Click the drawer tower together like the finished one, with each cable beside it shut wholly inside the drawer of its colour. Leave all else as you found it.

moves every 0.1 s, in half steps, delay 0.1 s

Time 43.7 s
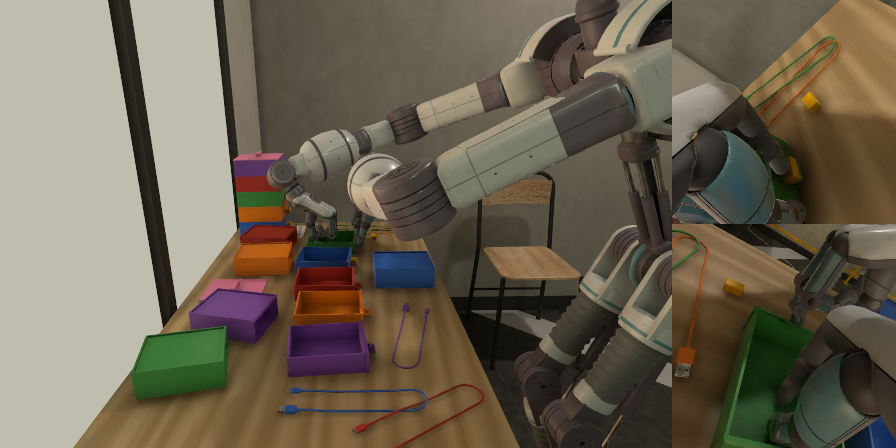C518 R486619582500600501596500473002t522542653i524574655m509554593e557533617 L516613575480598502505503400017t522469653i523417654m508446592e532548435

R497454501498502499500 L499492496488502498500t500503500i499493502
R496438501500510500500i500501500 L501470498t500504500i499491501
R498436499500518500500t500501500i500498500 L506452502494500500500i499493500
R501452496500528500500t501507498i501493498m500500499e511480518 L515444511i500499499
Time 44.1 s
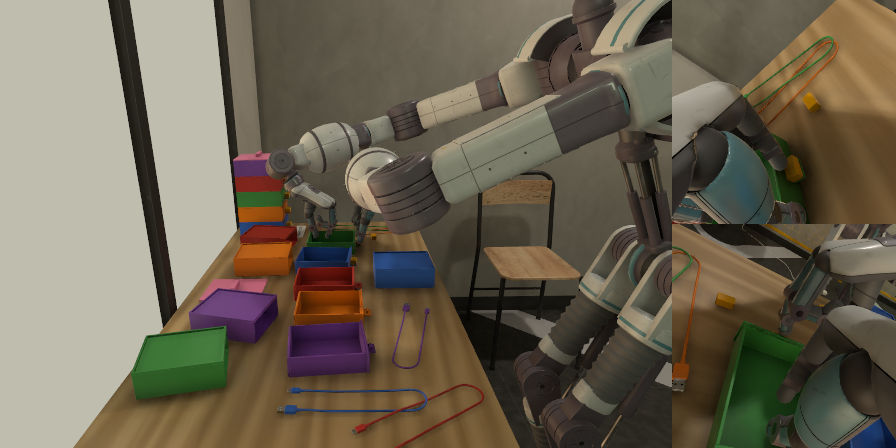C518 R485610583500600501595500469006t521539653i523577655m509554593e558531620 L516609574481598498504499400024t521472653i522409656m508446593e531545436

R501470496500536500500t500502500i500498500m500501500e515486520 L522450524499498497500i500502499
R501482498501540498500m500500501e516494520 L527474551500496494500i500503499
R501490498498540499500m500500501e520500521 L529502573503496492500e505508567
R498490499498540499500 L529516583504496493500
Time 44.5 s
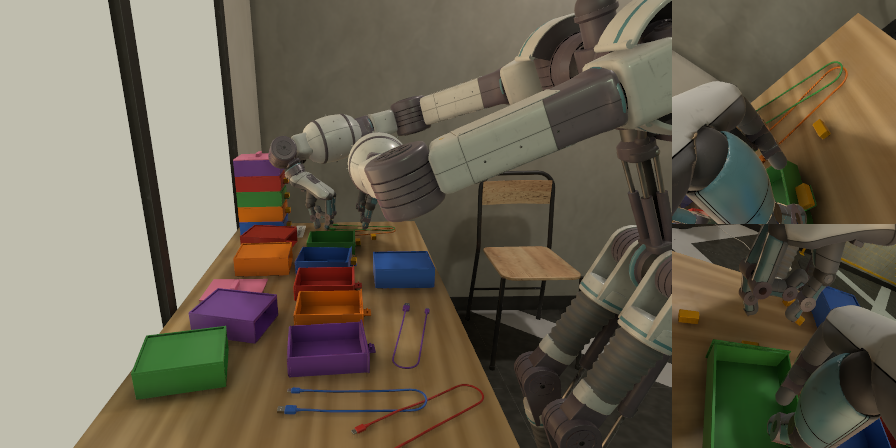C518 R486603582501600501584500446003t521541653i524574655m509554593e561528624 L521602581483599497506498400024t521473653i522410655m508446593e529541441

R501488498500540500500 L525516576504494495500
R503492497500540500500 L524516561504496495500
R502492494499540502500 L517510546503496497500
R501492496499540502500 L508506526503498499500
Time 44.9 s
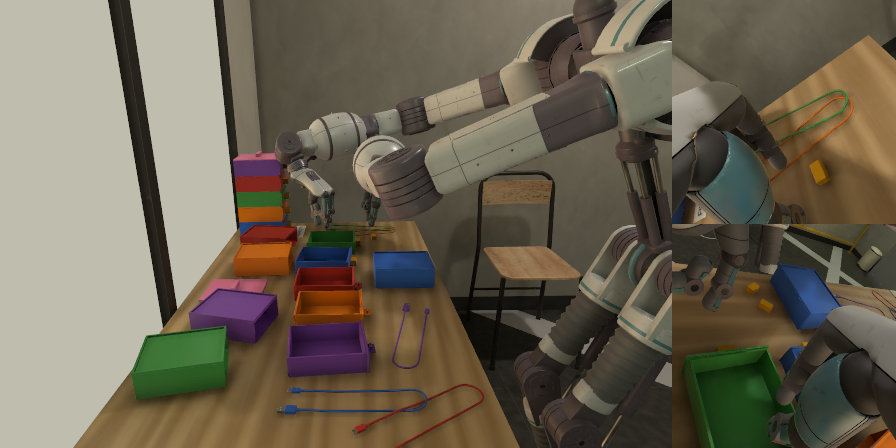C518 R485601581501600501565500424003t521541653i524575655m509554593e566528629 L526604596487599499509500400024t521473653i522410655m508446593e532545456

R501494498500540500500
R501494496498540499500e531494527 L500502500
R500492494497538501500
R501494498499538502500
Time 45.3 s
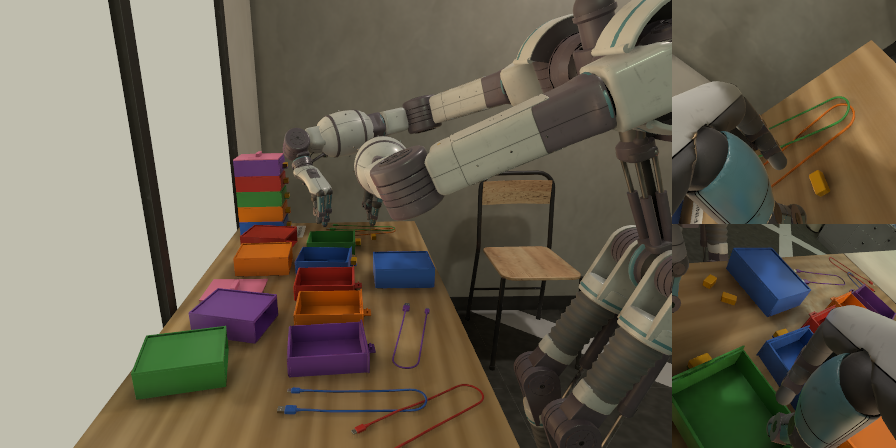C518 R485599580501600501540500408003t521541653i524575655m509554593e573527634 L527605598488599499510501400024t521473653i522410655m508446593e533546459

R501494498499540502500
R501494498500540500500
R501494496500538500500
R501494496499532502500
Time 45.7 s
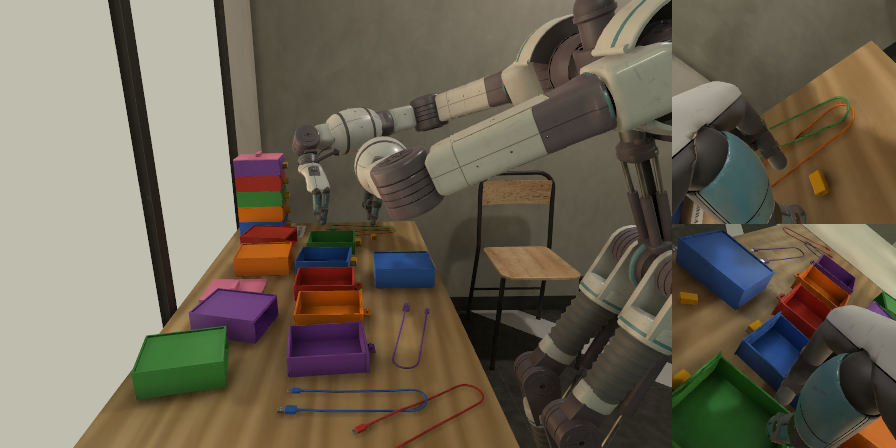C518 R485598580501600501512501401003t521541653i524575655m509554593e580526640 L527605598488599500510501400024t521473653i522410655m508446593e533546458

R501496498499524502500e524488516
R500498500499514502500
R500500500
hold
